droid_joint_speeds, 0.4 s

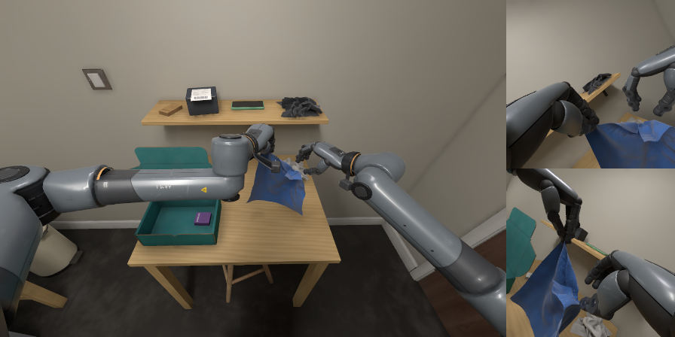R joints 12 53 -15 123 55 -38 14, 598 -165 1057, 36 42 -83, 75 40 52, 26, tips 17 26 123, 25 68 124, 6 70 124, -15 69 122. L joints 70 52 -75 119 12 -58 88, 600 -48 1116, 44 -25 -86, -82 28 -50, 0, tips 14 -45 123, 24 -50 125, 6 -52 126, -13 -47 121. Torso joints 699. Base. Head 0 42. Camera 134 0 1460, 74 0 -67, 0 -100 0

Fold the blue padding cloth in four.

[0.11, 0.01, -0.03, -0.02, 0.03, -0.20, 0.17, 0.57, 0.000, 0.000, 0.000, 0.002, 0.005, 0.001, 0.000, 0.000, 0.000, 0.000, 0.000, 0.000, 0.00, 0.00, 0.00, 0.00, 0.00, 0.00, 0.00, 1.00, 0.000, 0.000, 0.000, 0.000, 0.000, 0.000, 0.000, 0.000, 0.000, 0.000, 0.000, 0.000, 0.000, 0.000, 0.000, 0.000, 0.00, 0.00]
